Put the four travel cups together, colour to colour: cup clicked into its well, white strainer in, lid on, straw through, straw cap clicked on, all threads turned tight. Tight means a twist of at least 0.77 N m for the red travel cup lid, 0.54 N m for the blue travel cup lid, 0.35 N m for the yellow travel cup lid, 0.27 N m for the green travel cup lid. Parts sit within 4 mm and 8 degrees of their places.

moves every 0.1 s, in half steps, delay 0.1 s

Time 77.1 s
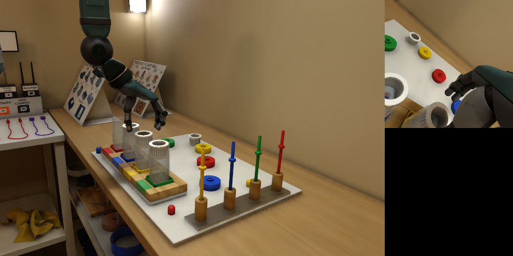C517 R468562454501600499590500543064t515508625i521586626m504586626e432422434

R561496574500490500500
R567522585500490500500
R564534590500488500500
R560536591502490499500
R555536595502490499500
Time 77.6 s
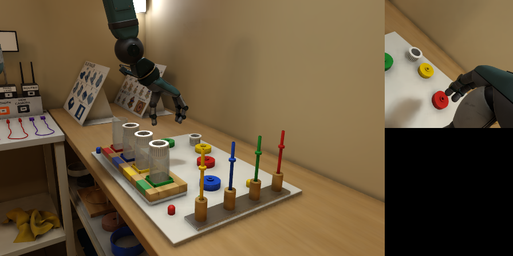C517 R484566475500600499586500551064t515508625i521586626m504586626e435431443

R552536598502490499500
R548536600502488499500
R547536600502490499500
R543534602502490499500
R539534603502490499500
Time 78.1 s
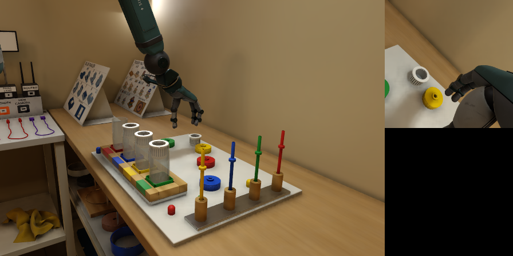C517 R496575501500600499580501559064t515508625i521586626m504586626e438447454

R535534604502490499500
R530532600502490499500
R522526579502492499500
R514518554
R505508528502498499500
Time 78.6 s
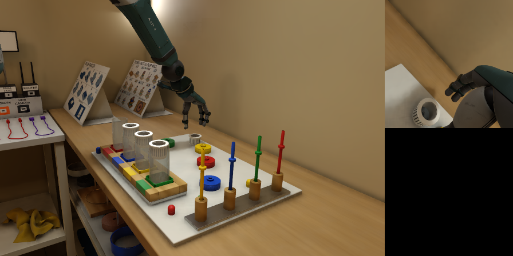C517 R503583523499600500576501565064t515508625i521586626m504586626e438465462

R501502510
hold
hold
R500512500
R500524500
R500538500
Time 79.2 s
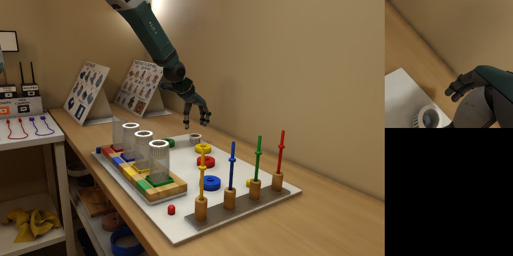C517 R503585524500600500576500565064t515508625i521586626m504586626e438469463

R500542500
R500538500
R500526500
R500514500
R500504500
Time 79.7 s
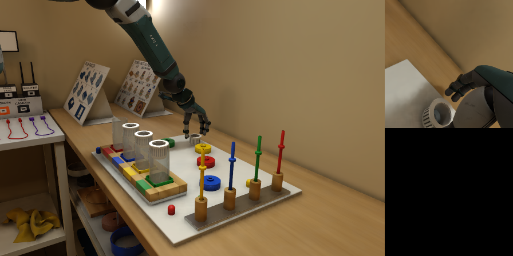C517 R503593525500600500576500565064t515508625i521586626m504586626e438476463

hold
hold
Rt500504500i500496500m501495500
hold
Ri500496500m500495500
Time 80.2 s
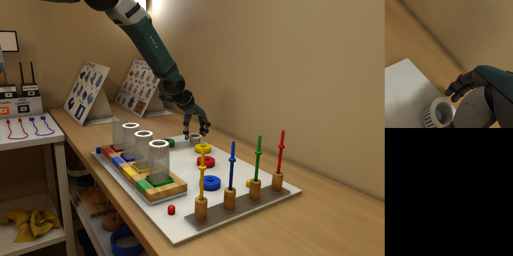C517 R503593525500600500576500565058t515510625i521583626m504582626e438476463

Rt500503500i500495500m500494500
Rt500503500m500494500
Rt500503500i500495500m500494500
Rt500503500i500495500m500494500
Rt500504500i500494500m500497500
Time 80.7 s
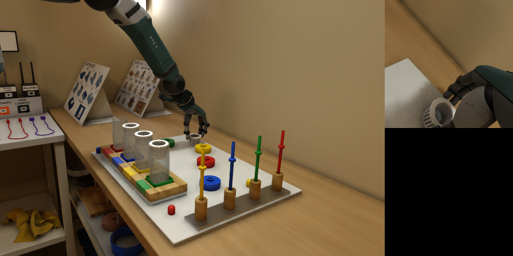C517 R503593525500600500576500565048t515513625i521576626m504575626e438476463

Rt500499500i500494500m500500499
Rt500500499i500499499m500498499
Rt500505499i500498499m500497499
hold
R500496500
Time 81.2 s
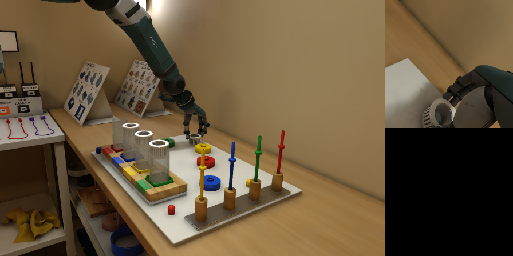C517 R503593525500600500576500565046t515513624i521573625m504573625e438476463

R500480500
R495462497
R471446489498498501500
R442440477497496503500
R422440469496494506500
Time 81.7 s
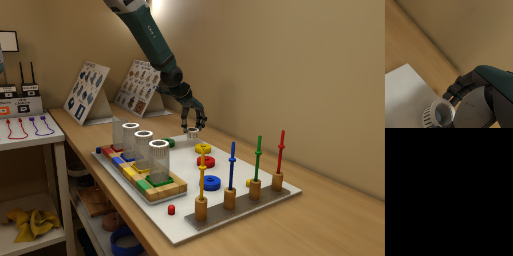C517 R497584522499600499575501566046t515513624i521573625m504574625e437463463

R414446466494494506500
R411450462494494506500
R411450461494494508500
R410450459492494509500
R411450456492494509500
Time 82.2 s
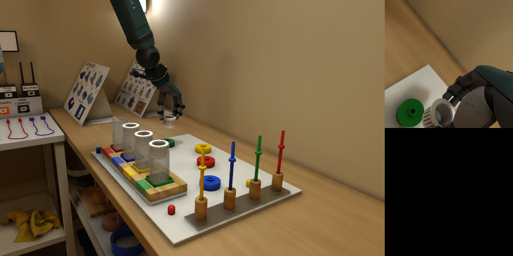C517 R475570512494600494571508570046t515513624i521573625m504574625e428439460

R413450455494494506500
R415450455494496506500
R414450453494496506500
R416450450492494507500
R419452447492494507500
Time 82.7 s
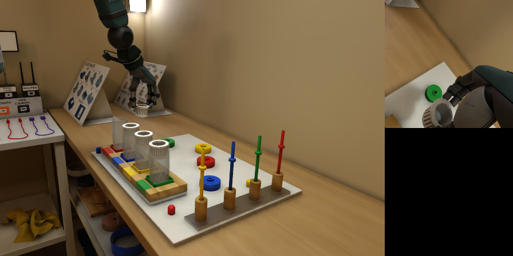C517 R453557499490599489567515573046t515513624i521573625m504574625e416421453

R425460452494496506500
R446488465496498506500
R471514482497498503500
R492518494
R498508501
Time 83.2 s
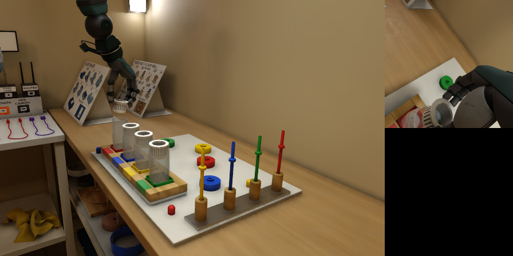C517 R442554491487598485564519574046t515513624i521573625m504574625e411415450

hold
R499500498498500501500
hold
hold
R499512503499496498500
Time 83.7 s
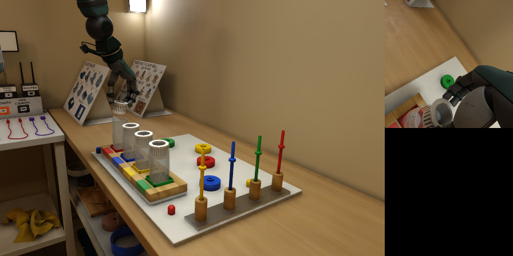C517 R442555490487598485564520574046t515513624i521573625m504574625e411415450

R499522503499492496500
R501526502
R501522502
R501514504
R504508505
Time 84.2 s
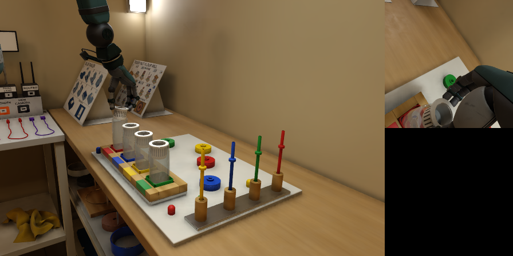C517 R442560491489598484562520576046t515513624i521573625m504574625e414419453

R503510503
R500514500502500499500
R496516493511500490500
R490518489520500483500
R490518491520500483500
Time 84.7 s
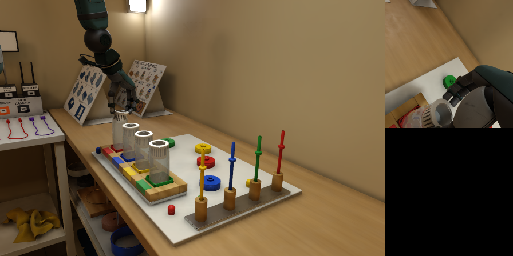C517 R441564490495599491563511577046t515513624i521573625m504573625e416422456

R494520494513500489500
R496522495508500493500
R497518497506500494500
R499510496
hold
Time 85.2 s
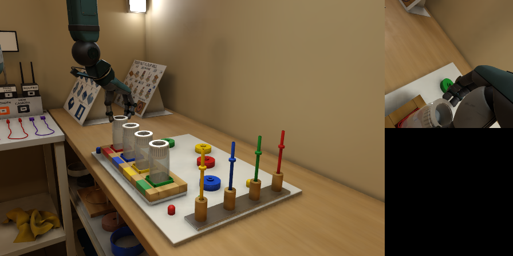C517 R441568490502600499563500578045t515513624i522573625m504573625e418427459

R499502498
hold
Rt501503500
Rt500501500i500499500m500499500
Rt500499500i500501500m500501500
Rt500497500i500503500m500503500
Rt500495500i500506500m500505500
R500502500t500487500i500518500m500518500
Rt500491500i500515500m500515500
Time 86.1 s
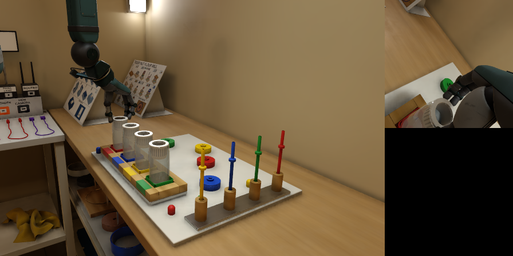C517 R440568489502600499563500578054t515509624i522578625m504578625e419428459

Rt500495500i500509500m500510500
hold
Rt500501500
R500496500i499500500
R500480500
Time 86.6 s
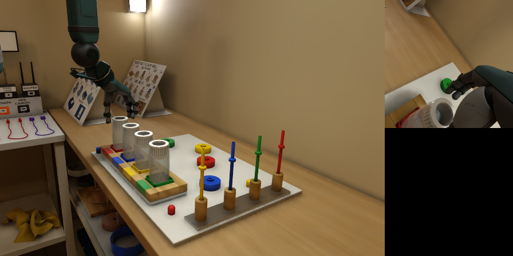C517 R440568490502600499563500578074t515503624i522591625m504591626e418428459

R506462504
R525456523498494494500
R550464547494486489500
R568492564493482485500
R577518571492480484500
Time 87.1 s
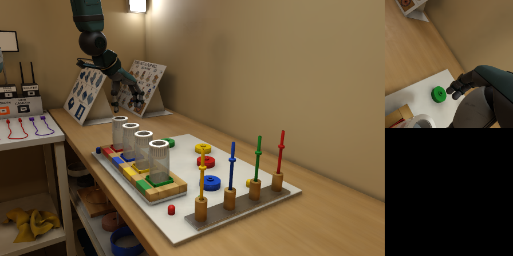C517 R449560498508600496557498582073t515503624i521591625m504591626e416423456

R581532572490480484500
R583534571490480484500
R579542566492480484500
R573556560494482483500
R558578546496486487500
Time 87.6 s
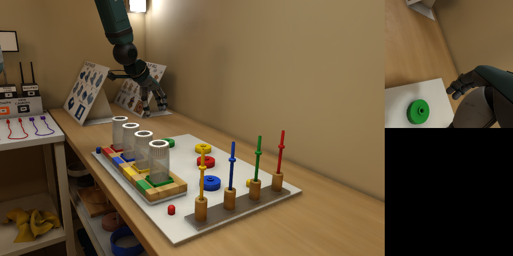C517 R470571516523597491541498591073t515503624i521591625m504591626e424440464

R539590529497492492500
R520580514499496496500
R506558504
R498530501
hold
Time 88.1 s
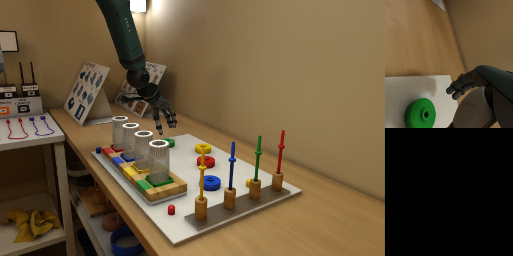C517 R476588520527596491537499593073t515503624i521591625m504591626e429457469

hold
hold
R500514500
R500530500
R500546500
R498552501
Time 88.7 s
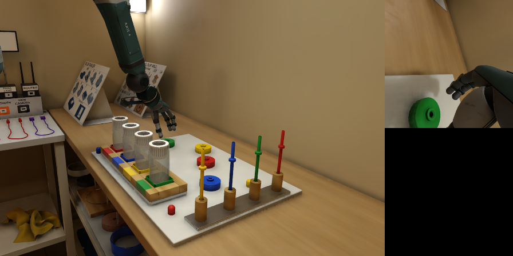C517 R476592520527596491537498593073t515503624i521591625m504591626e430462470

R497546499
R498532501
R500516500
hold
hold
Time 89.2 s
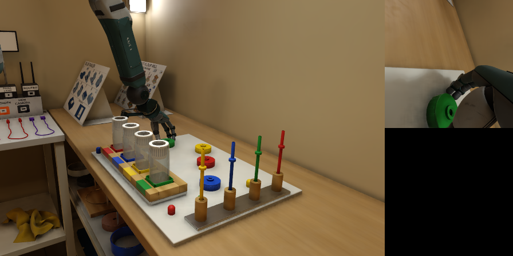C517 R475600520527596491537498593073t515503624i521591625m504591626e431468471

hold
Rt500505500i500495500m500495500
hold
Rt500505500i500495500m500495500
Rt500505500i500495500m500495500
Rt500505500i500495500m500495500
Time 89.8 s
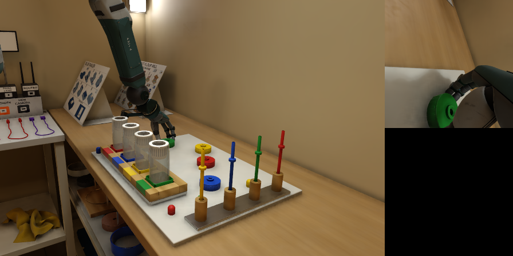C517 R475600520527596491537498593062t515508624i521585625m504585626e431468471

Rt500505500i500495500m500495500
Rt500504500i500495500m500495500
Rt500499500i500499500m500499500
Rt500504500i500498500m500499499
Rt500509500i500496500m500498499
Rt500511499i500495499
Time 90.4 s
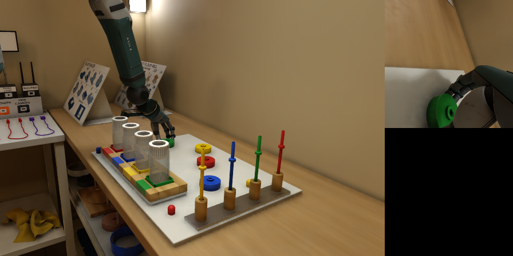C517 R475600520527596491537498593056t515511624i521581625m504581625e431468471

Ri500494499m500496499
R500488500
R502468499
R508452478500504500500i500494500m500496500
R519446445500510500500
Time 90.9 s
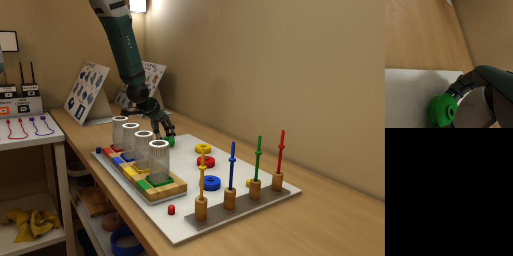C517 R476596520527596491537498593054t515512624i521581625m504581625e431463469

R529448416500514500500
R532454401500518500500
R530458395500520500500
R525460392500520500500
R520460392498520501500
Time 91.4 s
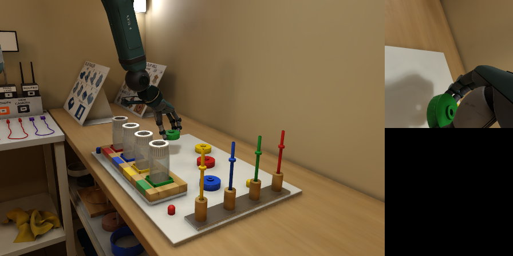C517 R482584497526596488550498586054t515512624i521581625m504581625e436448457

R516458391498520501500
R513456390498520501500
R507456390498520501500
R501456390500520500500
R496456389500522500500
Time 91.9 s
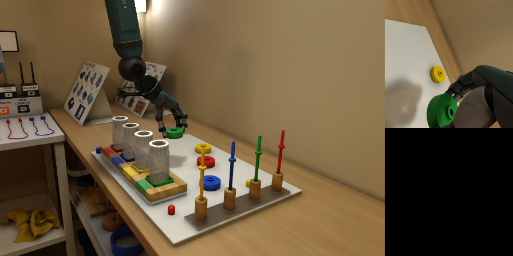C517 R485573470523596483565498576054t515512624i521581625m504581625e438435442

R492456389498522501500
R486456391498522501500
R481456393498522501500
R477456396500522500500
R480474416500518500500
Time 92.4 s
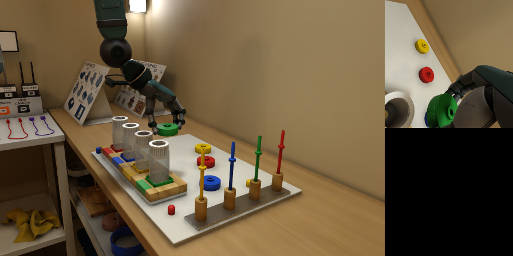C517 R481561442519596479579498562054t515512624i521581625m504581625e435422426

R486504446498512501500
R493520473
hold
R501504496
hold
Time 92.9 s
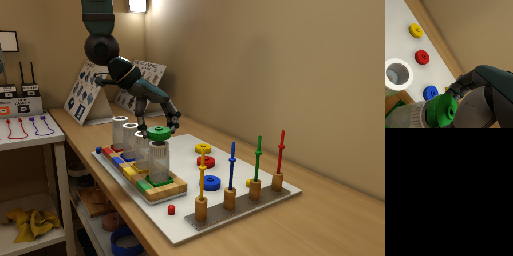C517 R479561433517596477583499556054t515512624i521581625m504581625e436423423

hold
R503510501
R500520500499498498500
R500524500
R500524500
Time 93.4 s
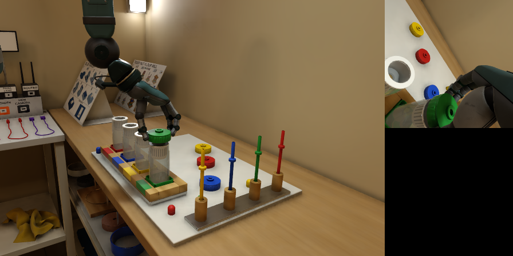C517 R479564432518596477583498556054t515512624i521581625m504581625e439426423

R500522500
R498518501
R500510500
hold
hold
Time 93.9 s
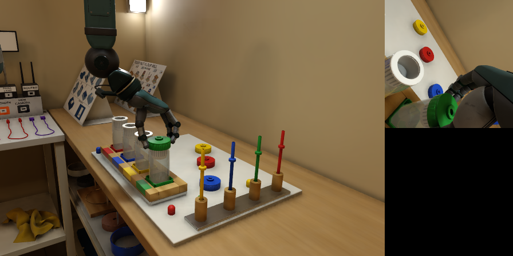C517 R479568433518596477582498557054t515512624i521581625m504581625e441429424

R502502499503504503500t501511499i500493499m500495499
R501502497508512506500t501518498i500489499m500493499
R504502494527538512500t502519498i499488499
R506502492544566519500t502520498i499488499m500492499
R507502489557580519500
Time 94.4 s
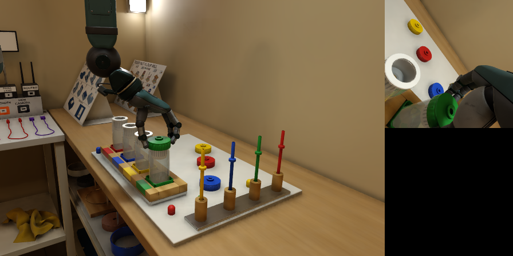C517 R479568433509599487591497540053t515513624i521580625m504581625e441428422

R504504488561584511500
R500504487563584500500
R496506487566580490500
R492508490569574481500
R490510491568564475500
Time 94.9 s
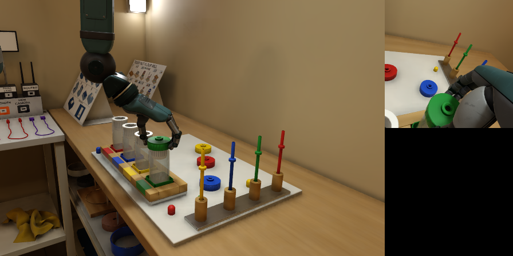C517 R479568432514592537595498469053t515512625i521580626m504580625e446435418

R491506492546540480500
hold
R497502499506504498500
hold
hold
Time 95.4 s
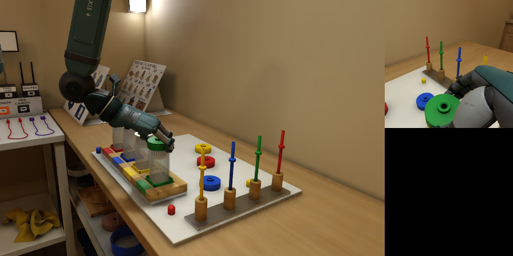C517 R479568431534577553585500447053t516512625i521580626m504580625e451443418

hold
Rt501516498i500491499m500495500
R501502502500500500500t500505500i500497500m500498500
R501502502499498503500t500499500i500501500m500501500
R501500504491492505500t500497500i500503500m500503500
R505496509465470516500t500495500i500505500m500505500
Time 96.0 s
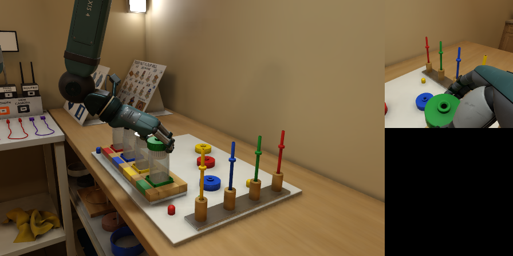C517 R479569431533578553585500448056t516510625i521581626m504581625e450442418

R510492511439442527500t499495500i500506500m500506500
R508490512428424524500t499497500i500504500m500504500
R504492511429414514500t499500500
R500496513431410502500
R496498514434408491500
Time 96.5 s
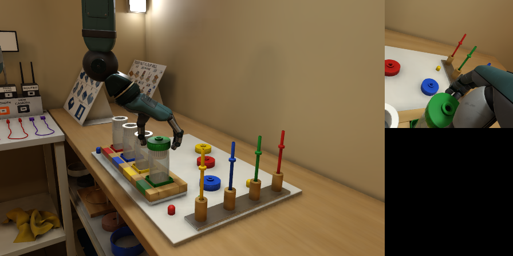C517 R479568432501599510600499505066t515506625i521587626m504587625e441428420

R493500511436408479500
R491502510439410468500
R487506506440416455500
R485508505444428447500
R491504503464456462500
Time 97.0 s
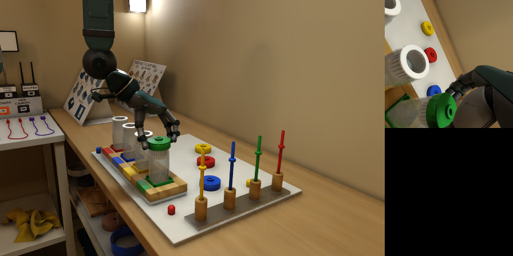C517 R478568432538586467566499575065t515507625i521587626m504587625e444434427

hold
hold
R499500498500500500500
hold
Rt500503500i500497500m500495500
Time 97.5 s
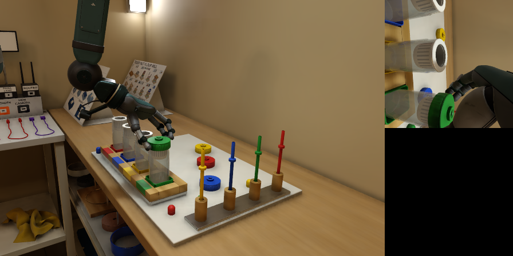C517 R478568432553577465556500583065t515507625i521587626m504587625e445437428

hold
R500500500t500503500i500497500m500495500
R500500500501502502500t500503500i500497500m500495500
Rt500503500i500496500m500499500
Rt500503500m500501500
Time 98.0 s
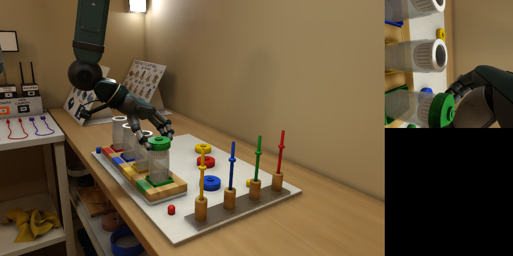C517 R478568432552578465556500583057t515511625i521582626m504582625e445437428

R500500500501502502500t500498500i500496500m500501500
R500500500504504505500t500503500i500498500m500497500
R502498499510512511500t501510499i500494499m500495499
R508496497529534528500t501518498i500489499m500493499
R511494496546560543500t502518498
